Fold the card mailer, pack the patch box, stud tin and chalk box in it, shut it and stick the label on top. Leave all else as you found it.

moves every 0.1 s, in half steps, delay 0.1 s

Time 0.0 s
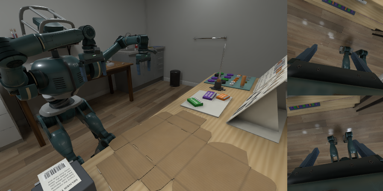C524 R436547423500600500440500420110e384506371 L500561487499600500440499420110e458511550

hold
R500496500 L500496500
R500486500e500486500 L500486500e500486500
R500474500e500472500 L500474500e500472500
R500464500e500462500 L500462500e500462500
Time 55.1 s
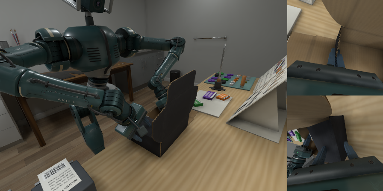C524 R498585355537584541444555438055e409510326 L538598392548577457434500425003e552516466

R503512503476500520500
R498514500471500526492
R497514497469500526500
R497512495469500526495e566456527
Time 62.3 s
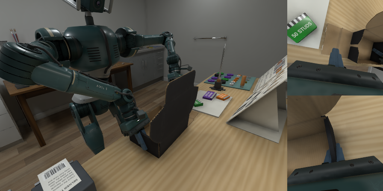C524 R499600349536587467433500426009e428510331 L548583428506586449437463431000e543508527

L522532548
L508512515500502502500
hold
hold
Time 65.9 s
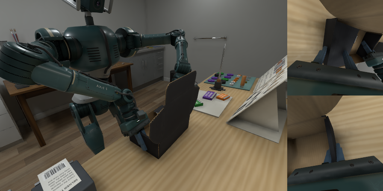C524 R499600349536587467433500426009e429509331 L529587392473592471438460433049e554504476

L504512501528500472500e479466431
L502512500526500471500e478478433
L504514499515498470500e481490449
L506520501504498466500e488500468
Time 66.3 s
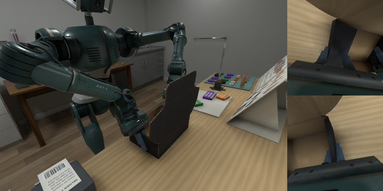C524 R498600349535587467432500426009e429509331 L529589393493599491432488427042e550497461

L510524498493500465500e493506479
L511524495487500464500e500518492
L515522494483500465500e500526492
L515524494483502465500e500538492
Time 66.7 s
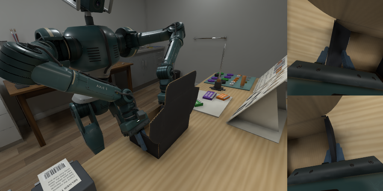C524 R498600349536587467432500426009e429509331 L530593392518598488432503427042e548498456

L517526494483504465500e497540486
L515524492484504467500e497540486
L509516496490502478500e498534492
L504508499496500493490
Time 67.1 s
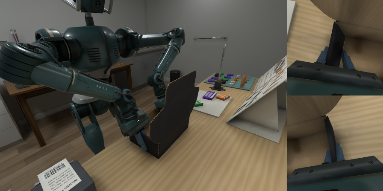C524 R499600349536587467433500426009e429510331 L533597391541588475432511427043e548505454

L503504503
L508502506500500500490
L508502508502500500490
L511502510502498500490
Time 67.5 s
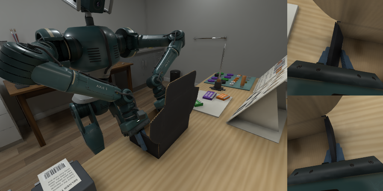C524 R499600349536587467433500426009e428510331 L534598391543586473432511427035e548507455

L511502510500498502490
L508500508497498505490
L506500507493498506490
L505500503494500508490
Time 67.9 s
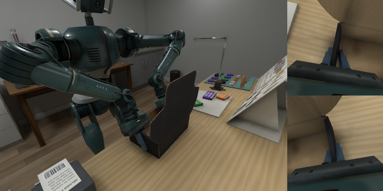C524 R499600349536587467433500426009e428510331 L535597392540586469432505427021e550508460

hold
L502502500500500500493
hold
L500500500502500500495
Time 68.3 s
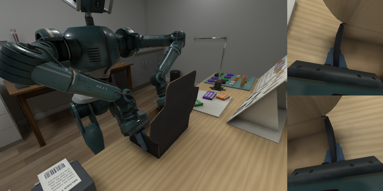C524 R499600349536587467433500426009e429510331 L536597392536586465432499427009e551508464

L500500500502500500495
hold
hold
L500512500500500500509
L500522500
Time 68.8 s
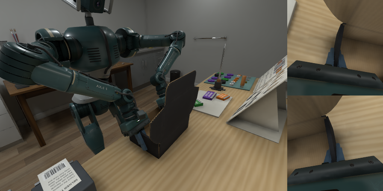C524 R499600349536587467433500426009e429510331 L536597392537587466432500427009e551508463

L502530500e498510490
L502530500e495512487
L500530500e496524493
L500536500e498536499
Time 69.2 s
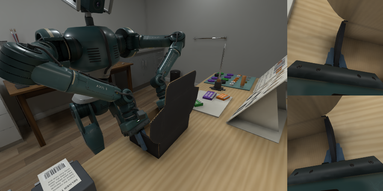C524 R499600349536587467433500426009e429510331 L536600392537587466432500426010e551509462

L502536501e497530497
Le497528497
hold
hold
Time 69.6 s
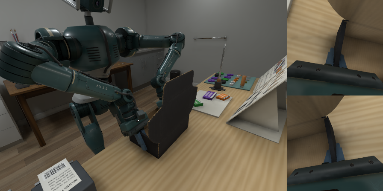C524 R498600349536587467432500426009e429510332 L535600392535588467432499426010e551511463

hold
L504532499497500495510
L504532499497500495507
hold
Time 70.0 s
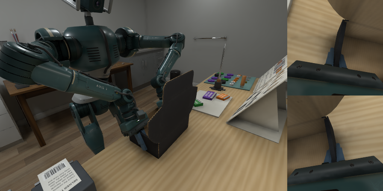C524 R498600349536587467432500426009e429510331 L535600392535588467432499426012e551511463

L504532499499500494500
hold
hold
R502504501498498499525 L504526499497498495517
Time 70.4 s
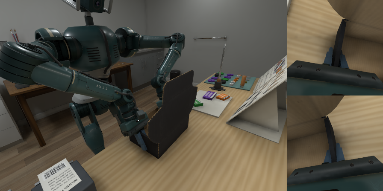C524 R498600349536587467432500426009e429510331 L535601392534588467432499427017e551511463

R499496502 L500508502
R495482503 L498486507
R491468506 L492458510
R490454509 L491434513
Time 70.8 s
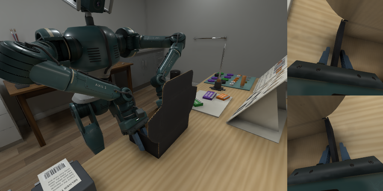C524 R498599349536587467433499426029e428509331 L535600393534588467432499427034e552510464

R484440510500500498500 L487424515e502452516
R480430511 L489422521500500498538e501446522
R480430509500492498500 L506428534e506452548
R482438502500482498500 L532442546e507462572
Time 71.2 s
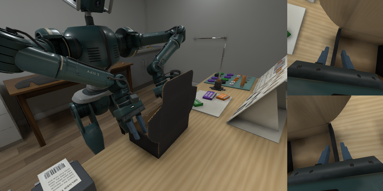C524 R494584351538586467434500425034e423501330 L532582397537587466432500427044e552501469

R485458487501464494500 L562464561500492502500e507478595
R486474475502446491500 L586484574501482504500e504492610
R484484469502438489500e390508488 L595496578499466506500e497504597
R486486468502440489500e395522493 L592504574498450509500e494516578
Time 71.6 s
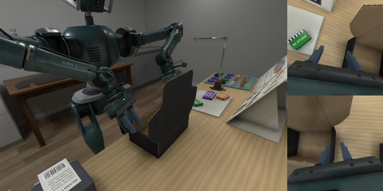C524 R491575348550584481460503409034e408494327 L547575411538587469439499421072e554496488

R485490473502446491500e419514499 L582508566500446508500e494528561
R488488478500452492500 L570508557500452508500
R489490480500456492500 L563508555500454508500
R489490480500458492500 L560508551500456508500
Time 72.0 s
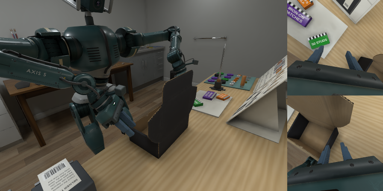C524 R488572343559580503497506400034e390496327 L564576425541590484473495404072e552500503

R489490480500460492500e466524502 L559506547499458506500
R489490482500460492500e465544500 L557506548499458506500
R487490482500456492500e473556500 L560506551500454508500
R482488478500448492500e482554500 L572508561500446510500
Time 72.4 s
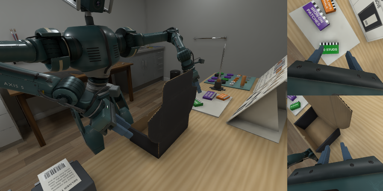C524 R485570338561577521526505404034e383500327 L577577435539592497505494400072e551502508

R479486472502440489500 L583510570498438511500
R478482470501436487500 L588510575498434511500e500502500
R477482473501438485500 L591512579499432513500
R486488485502460489500 L585516572498436511500
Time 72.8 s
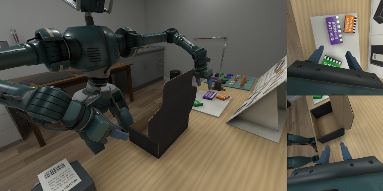C524 R480567332552572546565502424034e382509327 L595580450528595512550496414072e551503509

L574526566500446508500
L555548548501466504500
L534564531500486502500
L516546515
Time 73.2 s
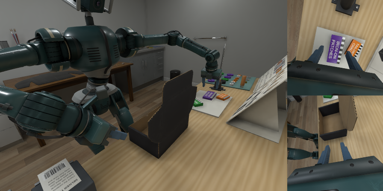C524 R479566331548570552574500432034e384511327 L608586462517597520576500435072e553506504

hold
L500500500
hold
L499502496500500500508
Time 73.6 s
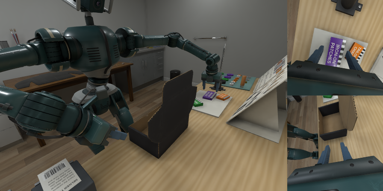C524 R479566331548570552573500432034e384511327 L610591464517597520576500435072e553509503

L489508480e505494486
L476516463
L473520455500502500500
L473522457
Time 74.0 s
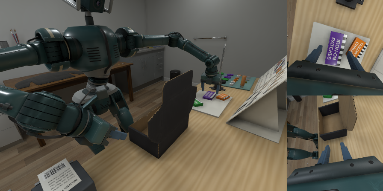C524 R479566331548570552573500432034e384510327 L607594459517597520576500435080e553509500

R500500500 L483530471
L492534485
L499524496
hold
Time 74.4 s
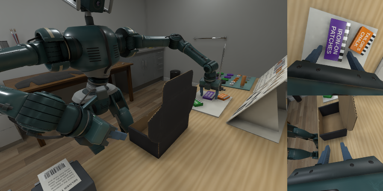C524 R479566331548570552573500432034e384511327 L604600453516597520576500435080e554511496

hold
L499500502500500500465
hold
L500500500
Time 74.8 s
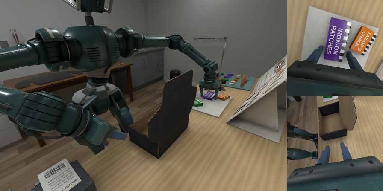C524 R479566331548570552573500432034e384511327 L604600453516597520576500435071e554512495

hold
hold
hold
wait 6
L498460500500502500500
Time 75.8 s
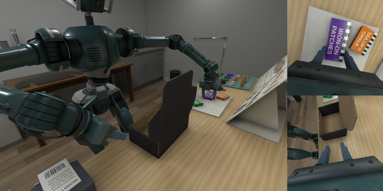C524 R479566331548570552573500432034e384511327 L604600453516597520576500435056e554512495

L493422496500506500500
L473418482500520500500e494460532
L449442467500538500500e493466531
L427464452502554500500e494476524
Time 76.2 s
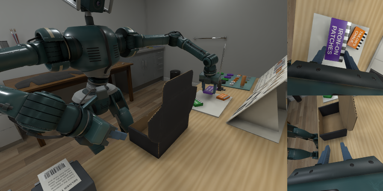C524 R479566331548570552573500432034e384511327 L601588452518597518571500430056e553506500

L410478442502566500500e496486515
L400484436500572502500e497488511
L398482434500576502500e500490498
L398484434500574502500e502490489
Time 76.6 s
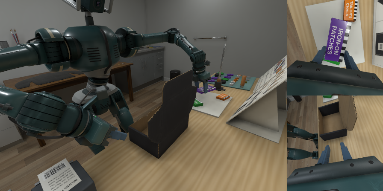C524 R479566331548570552573500432034e384511327 L583582440525596508532500405056e552502504

L399484434500574500500e503488479
L398484434500574500500e504484474
L396484435500574502500
L398484434500570502500
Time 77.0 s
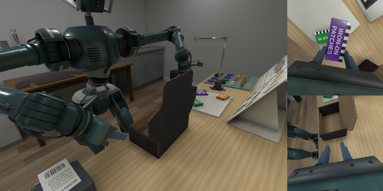C524 R479566331548570552573500432034e384511327 L563579428526596496483500401056e553500501

L399486432500564502500
L404492427500544500500e502484415
L410496419500526500500
L415498414500512500500
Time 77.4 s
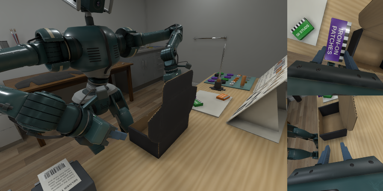C524 R479566331548570552573500432034e384511327 L539575412520597484436500423056e554497487

L419500413
L419500413e472504383
L418500411498500500500e462500388
L418502411e453506392
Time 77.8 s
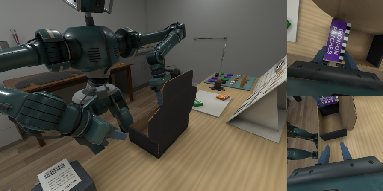C524 R479566331548570552573500432034e384511327 L521575393519597483432501427056e550497462

L421504414e447512400
L430512423e446518412
L444526438e452526431
L469554464e469534458
